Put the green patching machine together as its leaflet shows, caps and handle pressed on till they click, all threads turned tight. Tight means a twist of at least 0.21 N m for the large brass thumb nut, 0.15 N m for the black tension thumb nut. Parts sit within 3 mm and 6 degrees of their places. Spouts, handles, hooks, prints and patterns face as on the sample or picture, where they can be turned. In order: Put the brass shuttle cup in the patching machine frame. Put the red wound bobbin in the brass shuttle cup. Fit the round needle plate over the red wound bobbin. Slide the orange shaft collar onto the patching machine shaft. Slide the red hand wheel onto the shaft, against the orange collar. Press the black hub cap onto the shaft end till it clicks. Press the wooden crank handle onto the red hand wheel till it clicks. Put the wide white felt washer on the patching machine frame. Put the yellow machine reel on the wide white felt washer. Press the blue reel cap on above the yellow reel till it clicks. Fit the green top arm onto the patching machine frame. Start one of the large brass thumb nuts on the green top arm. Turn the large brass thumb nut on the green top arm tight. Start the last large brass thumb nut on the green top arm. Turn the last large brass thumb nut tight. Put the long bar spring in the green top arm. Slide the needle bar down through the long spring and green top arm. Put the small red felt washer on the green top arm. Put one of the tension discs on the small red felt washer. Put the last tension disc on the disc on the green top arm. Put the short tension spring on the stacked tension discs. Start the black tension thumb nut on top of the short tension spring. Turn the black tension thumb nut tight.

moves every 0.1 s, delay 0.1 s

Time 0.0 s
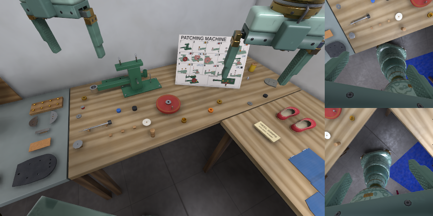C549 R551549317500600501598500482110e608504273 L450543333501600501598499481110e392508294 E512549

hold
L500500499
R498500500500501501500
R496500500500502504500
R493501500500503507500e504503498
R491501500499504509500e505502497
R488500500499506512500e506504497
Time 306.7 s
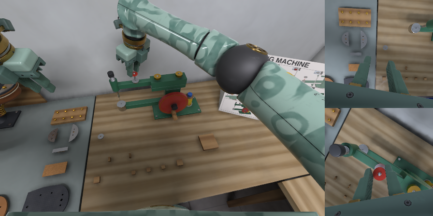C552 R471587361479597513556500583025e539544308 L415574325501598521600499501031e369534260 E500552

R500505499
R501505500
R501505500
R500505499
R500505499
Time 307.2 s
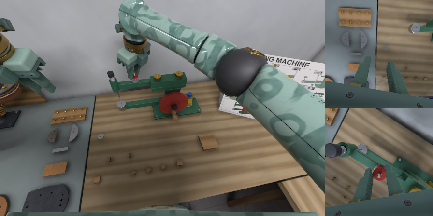C552 R471590361479597513556500583025e540546308 L415574325501598521600499501031e369534260 E500552

R500505499
R500505499
R500505500
R501504500
R500504499
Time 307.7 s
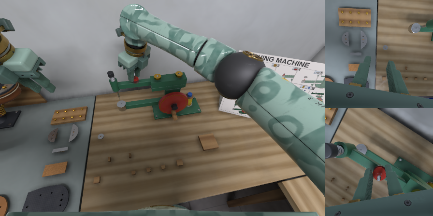C552 R471593361479597513556500583025e540547308 L416574325501598521600499501031e369534260 E500552

R500505499
R500505499500500500510
hold
hold
R500500500
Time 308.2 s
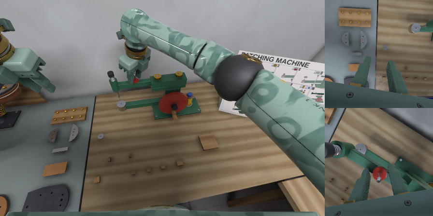C552 R471595361479597513556500583035e540548308 L415574325501598521600499501031e369534260 E500552

hold
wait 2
R501489499 L503511500
R502477499 L506524500499500500517
R509469497 L509539499497501500500
R518467493500501500500 L512550499496502500500
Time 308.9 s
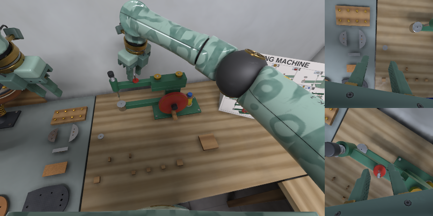C552 R473587360479597514556500583035e542545309 L418583325501598519600499501048e370537261 E500552

R534472488499505499500 L514557499495502501500
R548479484498509499500 L514560499495502501500
R557485482498513499500 L514563499494502500500
R559489481498515499500 L513563498494503500500
R559491481498516499500 L512562498495502500500
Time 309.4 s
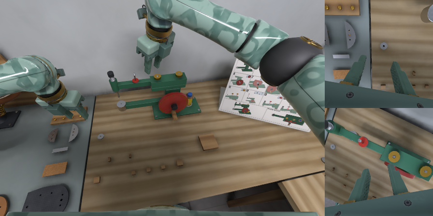C552 R497576353483597516569500572035e569541312 L424615325501600508600500497048e374548270 E500552

R559493480497517499500 L511561499495502500500
R560495480497517499500 L508554499496502500500
R559496481498517499500 L506545499497502500500e513518511
R560497481498517498500 L503534499
R560497481498517499500 L501523500
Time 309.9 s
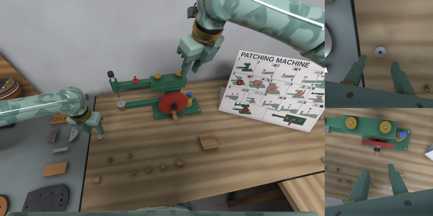C552 R528573344489598519588501548035e598536304 L428642325501600501600499494048e381560277 E500552

R560498480498517499500 L500512500500500500500
R560498480499517499500
R559499481499516499500
R559499481499516499500 L500499499
R559500481500516499500
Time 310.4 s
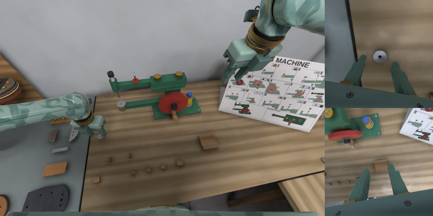C552 R559573335495598520598500520035e622534285 L428645325501600500600499494048e382561277 E500552

R557500482500515500500
R550500484500511500500
R541500487500507499500
R531501490499504499500 L500500500
R521501493
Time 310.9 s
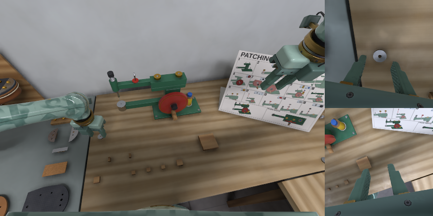C552 R583573328499598521600500503035e634535266 L428645325501600501600499494048e382561277 E500552

R512500496500501500500
hold
hold
hold
hold
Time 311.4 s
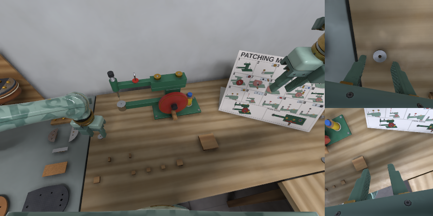C552 R586573327499598521600500502035e635535264 L429645325501600500600499494048e382561277 E500552

L501504502
L501508503
L501511503
L500511501
L500509500
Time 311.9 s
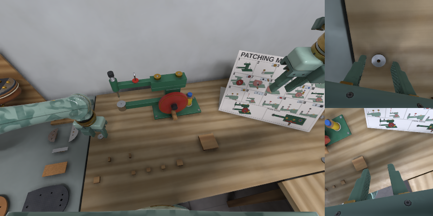C552 R586573327499598521600500502035e635535264 L429650326501600500600499494048e384564278 E500552

L500507500
hold
hold
hold
L500502500500500500460
L500502500500500500460
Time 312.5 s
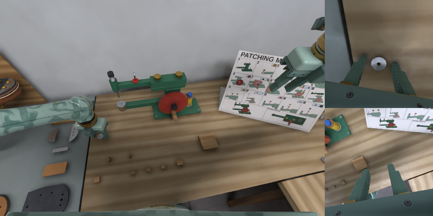C552 R586573327499598521600500502035e635535264 L429651326500600501600500494048e385565279 E500552

L500502500500500500460
L499502499500500500474
hold
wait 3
L500490499
L501478498
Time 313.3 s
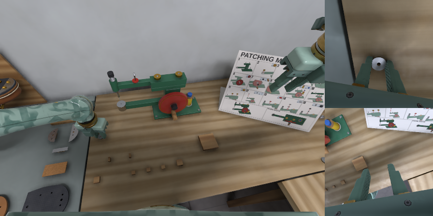C552 R586573327499598521600500502035e635535264 L429651326500600500600500494026e384564278 E500552

L508464493
L516455487
L524449485
L529448486
L532448491
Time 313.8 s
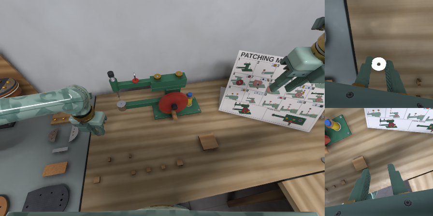C552 R586573327499598521600500502035e635535264 L437630321500600501600500494026e381554279 E500552

L534448497
L535449505
L535449512
L534451521
L532455528500499500500
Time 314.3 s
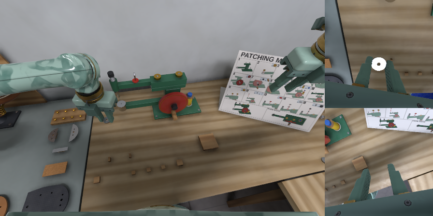C552 R586573327499598521600500502035e635535264 L455603323500600501600500494026e392541292 E500552

L529459536
L527463541
L524469546
L521475549
L517483547
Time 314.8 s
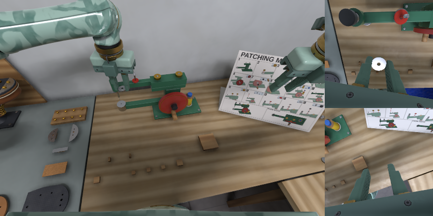C552 R586573327499598521600500502035e635535264 L469583344501600500600499495026e412531304 E500552

L512492542502500500500
L507503529
L503510518
L500509508
hold
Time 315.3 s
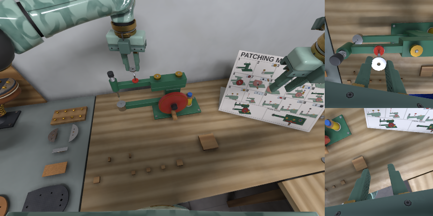C552 R586573327499598521600500502035e635535264 L474582361501600500600499495026e424532308 E500552

hold
hold
L500501499
L500503499
L499504499
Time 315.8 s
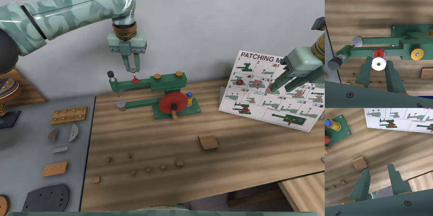C552 R586573327499598521600500502035e635535264 L474583361501600501600499495026e423533308 E500552

L499505499
L500505499
L500505500
L500504500
L500504499
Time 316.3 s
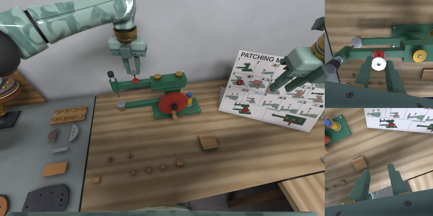C552 R586573327499598521600500502035e635535264 L473586361501600501600499495026e423534308 E500552

L500504499
L500505500
L500505500
L500505499
L500505499
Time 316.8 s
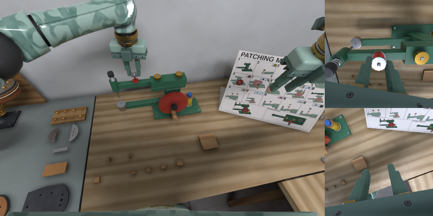C552 R586573327499598521600500502035e635535264 L474588361501600501600499495026e423536308 E500552

L500506499
L500504500
L500504500
L500504499
L500505499
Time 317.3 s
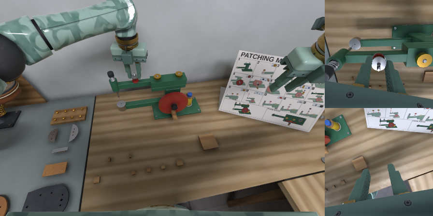C552 R586573327499598521600500502035e635535264 L474591361501600501600499495025e423537308 E500552

L499505500
L499505500
L500504500
L500504499
L500503499500500500512
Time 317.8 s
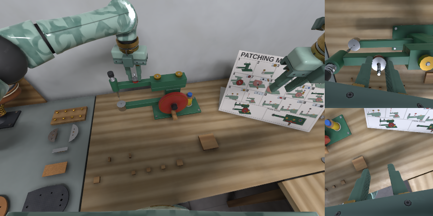C552 R586573327499598521600500502035e635535264 L473594361501600501600499495025e423539308 E500552

L500502499
hold
hold
L500499500
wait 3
R510504503500501500500 L500488499
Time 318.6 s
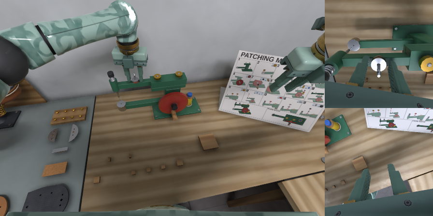C552 R586573327499598521600500502035e635535264 L474595361501600501600499495037e423539308 E500552

R523508507499504500513 L499476499
R537513510498511501500 L494467496501500500500
R547518511497520502500 L487465491
R554522510496530503500 L472468483502499500500
R557525508495538503500 L458475475504498500500
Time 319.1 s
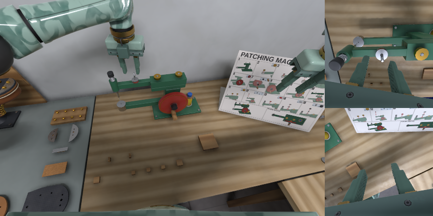C552 R602580332501599517598503481048e637538259 L470581358501600502600499495037e415530305 E500552

R558527505495542502500 L450483470505498500500
R557529501496542501500 L447488469505498500500
R558531497496543500500 L447492468505498500500
R556533492496542499500 L448495468505498500500
R554535487497542497500 L448498468505498500500
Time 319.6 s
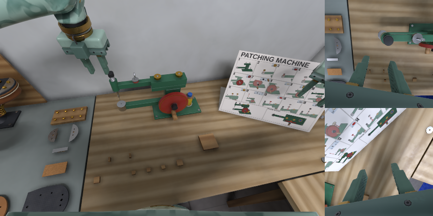C552 R633595334505600505558501419048e637541258 L444573343501599513600500498037e386528287 E500552

R551535483497542496500 L449499470505498499500
R548537477498542496500 L455500473504498499500
R545538473498542495500 L462501477502499500500
R540540467498542493500 L472501482501499501500
R535541464499542492500 L480501488
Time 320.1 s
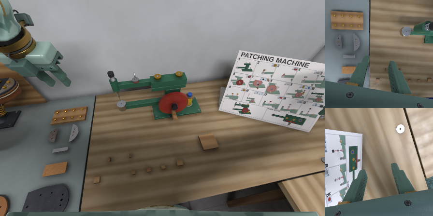C552 R659615324511599493486494401048e637545258 L421573329501598521600499501037e371532264 E500552

R529542460500541492500 L489501493
R524540458500538492500 L495500497
R517537462500528493500
R510532469500517495500
R505526478500509498500 L500500500
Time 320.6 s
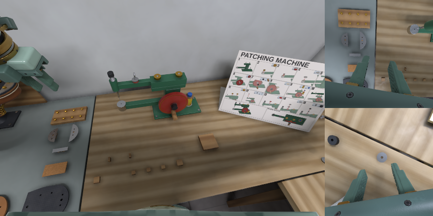C552 R671637304516597483429499429048e638549253 L417573326500598522600500502037e369533261 E500552

R503519487500504499500
R501510495
R500503499
hold
hold
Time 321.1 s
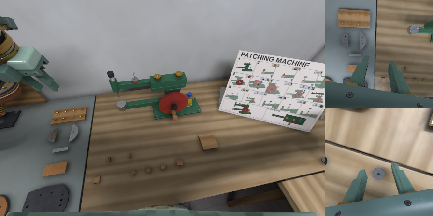C552 R673644299516597482425500433048e638551253 L417573326500598521600500502037e370533261 E500552

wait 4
R500504504
R500509508
R499514507
R500515503e495508513
R500512501
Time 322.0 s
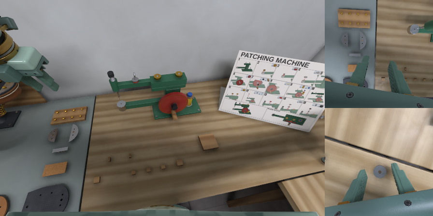C552 R672648301516597482425500434048e636554258 L417573326500598521600500502037e370533261 E500552

R500508500500500500500
hold
hold
R500501499500500500460
R500501499500500501460
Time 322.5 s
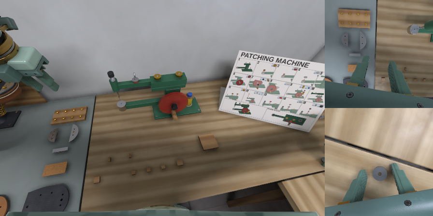C552 R672651302516597482425500434048e635556260 L417573326500598521600500502037e370533262 E500552

R500501499500500501460
R500501500500500500490
R500501500500500500490
R500501499500500500490
hold
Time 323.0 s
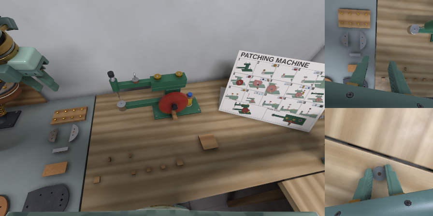C552 R673651302515597482425500434025e635556260 L417573326500598521600500502037e370533262 E500552

hold
hold
hold
R495491502
R487481504500499501500
R474473509500497501500
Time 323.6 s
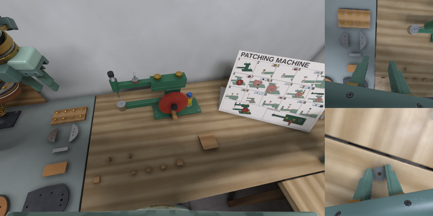C552 R670648303515597483426500433025e636553257 L417573326500598521600500502037e369533261 E500552

R461470512499494502500
R451469516499488503500
R446470517500483505500
R443472518500478507500
R442473518500475507500
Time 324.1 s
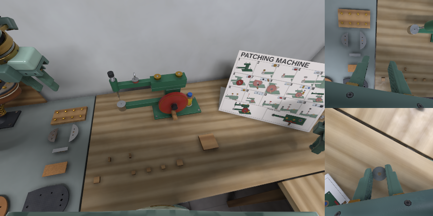C552 R645632310513598486445496417025e639546252 L417573326500598521600500502037e370533262 E500552

R441475518500473507500
R440475519500471507500
R441476519500471506500
R441476519501471506500e494498521
R441477519501472506500e493497523
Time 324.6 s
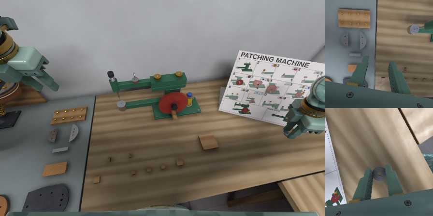C552 R614619319509599493494494400025e637545258 L417573326500598521600500502037e370533262 E500552

R441477519502472505500e491498526
R441478518502472504500
R440478518502471504500
R441479518503471504500
R441479519503472503500
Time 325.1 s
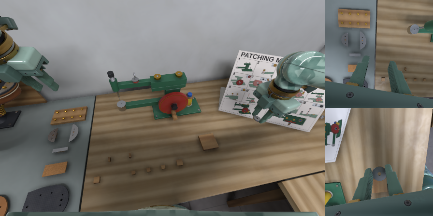C552 R583607328504600500545499411025e630544274 L417573326500598521600500502037e370533261 E500552

R441479518503472502500
R441479519504472502500
R440480519504472502500
R440480519504472502500
R440480518505472501500
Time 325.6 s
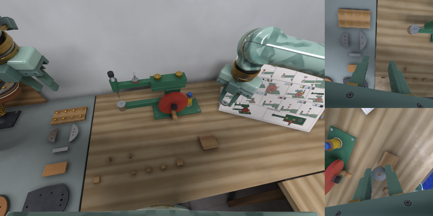C552 R551596338499600507583505445025e613543294 L417573326500598521600500502037e370533261 E500552

R440481518505471501500
R441482519505472500500
R440482519506472500500
R440483519506472500500
R440483519507472499500
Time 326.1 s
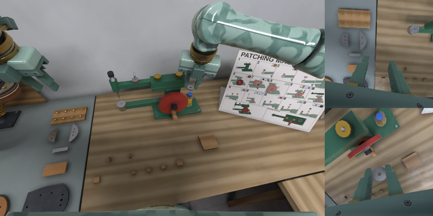C552 R519587347494599514600507495025e588541308 L417573326500598521600500502037e370533261 E500552

R440484520507473499500
R440485520507474499500
R441487520506478498500e439501505
R442489520506482498500
R448494518505488499500
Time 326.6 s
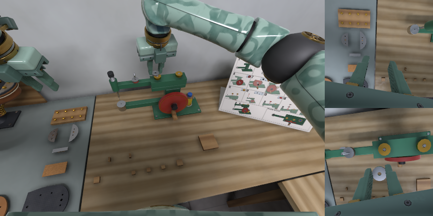C552 R487580356490598520592502538025e556540312 L417573326500598521600500502037e370533261 E500552

R456498515503493500500
R470504512502497500500
R482508509
R493507506501500501500
hold
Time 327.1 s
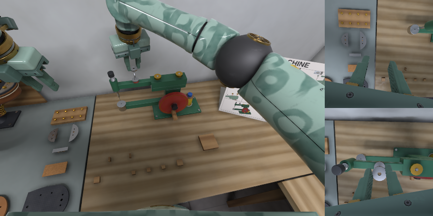C552 R472581361489597521589500545025e537539308 L417573326500598521600500502037e370533261 E500552

hold
hold
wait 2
R500500499
R500501498
R500502498501500499500
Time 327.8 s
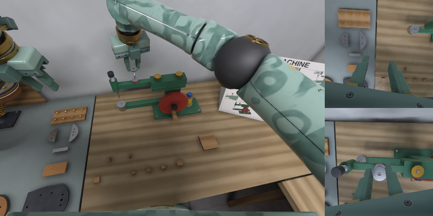C552 R472582361488597521589501545025e537540308 L417573326500598521600500502037e370533261 E500552

R500503498
R500503498
R500504499
R500505499
R500505499
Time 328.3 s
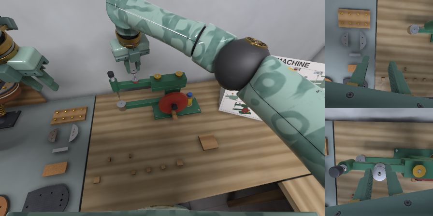C552 R472584361489597522589500545025e538541308 L417573326500598521600500502037e370533261 E500552

R501505500
R500505500
R500505499
R500504499
R501504500
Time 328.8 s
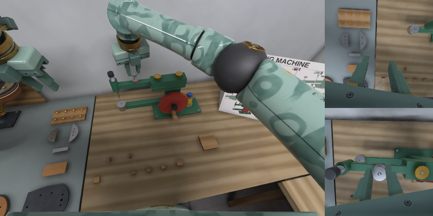C552 R472587361489597522589500545025e538543308 L417573326500598521600500502037e370533261 E500552

R500504500
R500505499
R500505499
R500505499
R500505499
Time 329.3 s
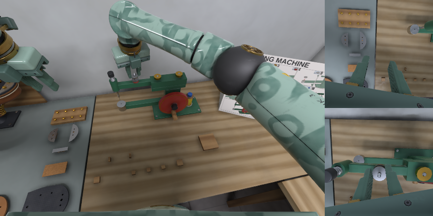C552 R472590361489597522589500545025e538544308 L417573326500598521600500502037e370533261 E500552

R500505500
R501504500
R500504499
R500505499
R500504499500500500512
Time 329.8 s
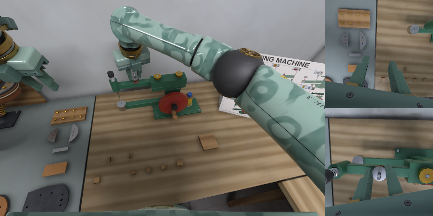C552 R472592361489597522589500545025e538546308 L417573326500598521600500502037e370533261 E500552

hold
hold
hold
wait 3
R500489500
R502477499
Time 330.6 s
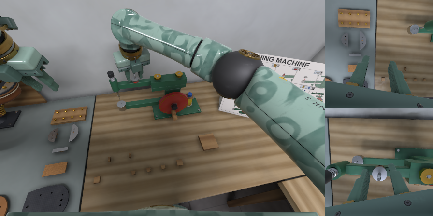C552 R472593361489597522589500545037e538545308 L417573326500598521600500502037e370533261 E500552

R508469496
R518467492
R534472487
R547480484
R555488483
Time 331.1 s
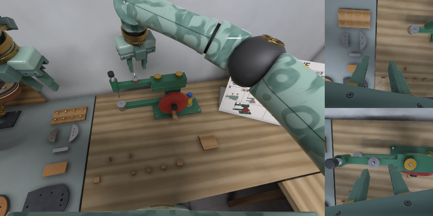C552 R482578357489597523589500545037e555540312 L417573326500598521600500502037e370533261 E500552

R556493483
R550498484
R542500487
R532501491
R523502494
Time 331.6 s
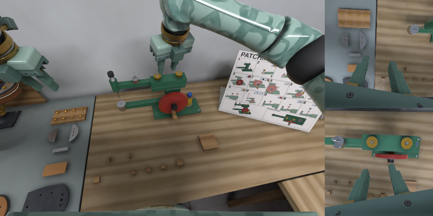C552 R507576350489597523589500545037e580540310 L417573326500598521600500502037e370533261 E500552

R512501496
hold
hold
hold
B501496501
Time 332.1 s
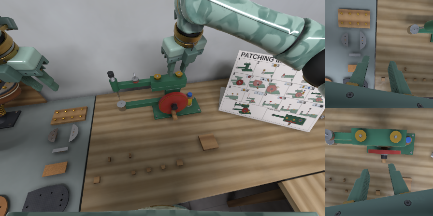C552 R511576349489597523589500545037e583540309 L417573326500598521600500502037e370533261 E500552

B504486505
R502500500 B509471511
L504499501500500500500 B513457517
B516448520
B517446520
